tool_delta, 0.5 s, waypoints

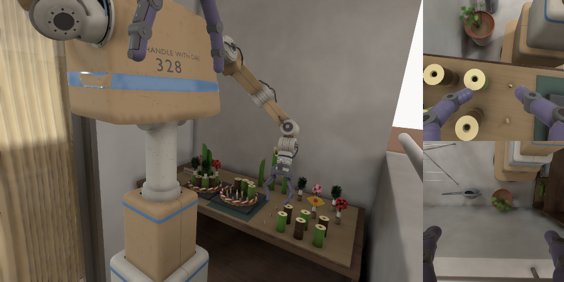R -34 -36 310, 0 100 0, 59 0 81, 126, tips 0 -74 146, 0 74 147. L 291 434 859, -20 89 -41, -90 0 44, 52, tips 0 35 146, 0 -34 147. Base. Camera 560, 1 23 97, 100 -5 0

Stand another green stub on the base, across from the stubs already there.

R500500500500500500500 L513468526509501485501t500500500i500500500 B500500500
